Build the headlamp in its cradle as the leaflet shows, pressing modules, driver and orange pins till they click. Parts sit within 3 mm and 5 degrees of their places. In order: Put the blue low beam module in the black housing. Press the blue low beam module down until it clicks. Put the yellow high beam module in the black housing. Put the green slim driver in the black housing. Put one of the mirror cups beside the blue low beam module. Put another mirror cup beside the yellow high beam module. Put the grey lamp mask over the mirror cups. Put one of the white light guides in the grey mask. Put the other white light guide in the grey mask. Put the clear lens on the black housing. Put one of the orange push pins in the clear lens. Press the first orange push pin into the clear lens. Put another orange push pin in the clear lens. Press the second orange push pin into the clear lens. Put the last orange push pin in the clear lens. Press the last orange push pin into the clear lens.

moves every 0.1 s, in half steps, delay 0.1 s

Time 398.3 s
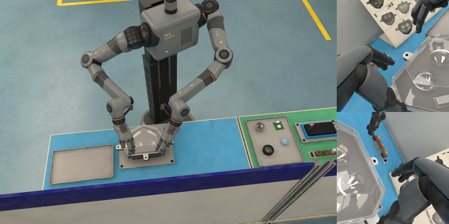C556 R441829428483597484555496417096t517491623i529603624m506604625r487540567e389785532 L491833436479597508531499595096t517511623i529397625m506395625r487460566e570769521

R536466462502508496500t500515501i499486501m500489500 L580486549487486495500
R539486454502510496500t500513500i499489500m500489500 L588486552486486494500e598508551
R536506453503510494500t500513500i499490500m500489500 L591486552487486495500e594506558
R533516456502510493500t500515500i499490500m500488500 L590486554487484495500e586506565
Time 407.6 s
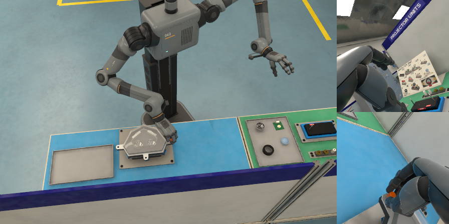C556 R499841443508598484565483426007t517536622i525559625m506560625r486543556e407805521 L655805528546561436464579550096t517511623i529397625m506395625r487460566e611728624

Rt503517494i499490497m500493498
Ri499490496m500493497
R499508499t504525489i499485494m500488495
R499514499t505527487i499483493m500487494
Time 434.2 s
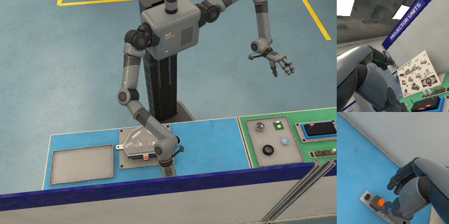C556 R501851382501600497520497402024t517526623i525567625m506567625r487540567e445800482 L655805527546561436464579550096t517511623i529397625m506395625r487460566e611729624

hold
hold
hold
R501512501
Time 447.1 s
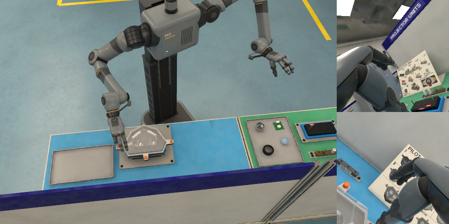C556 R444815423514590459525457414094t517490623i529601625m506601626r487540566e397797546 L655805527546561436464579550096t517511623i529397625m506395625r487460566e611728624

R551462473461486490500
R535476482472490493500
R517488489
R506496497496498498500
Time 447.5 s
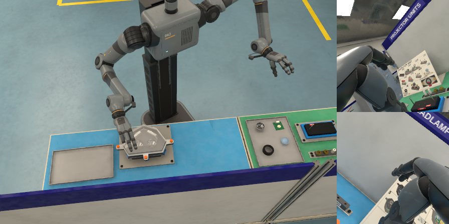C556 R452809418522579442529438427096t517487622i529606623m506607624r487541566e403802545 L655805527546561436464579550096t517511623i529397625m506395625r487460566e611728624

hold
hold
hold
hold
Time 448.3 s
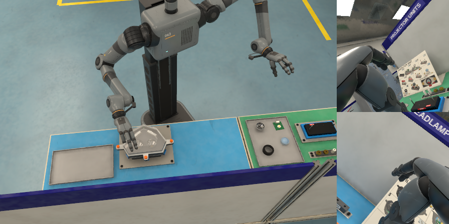C556 R452809418523578442529438427096t517487622i529606623m506607624r487541566e403802545 L655805527546561436464579550096t517511623i529397625m506395625r487460566e611728624

hold
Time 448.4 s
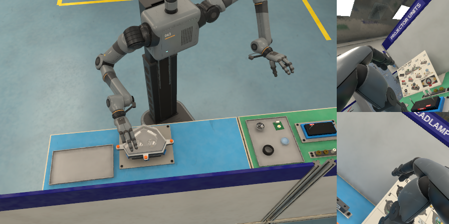C556 R452809418523578442529438427096t517487622i529606623m506607624r487541566e403802545 L655805527546561436464579550096t517511623i529397625m506395625r487460566e611728624

hold
hold
hold
hold
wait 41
done
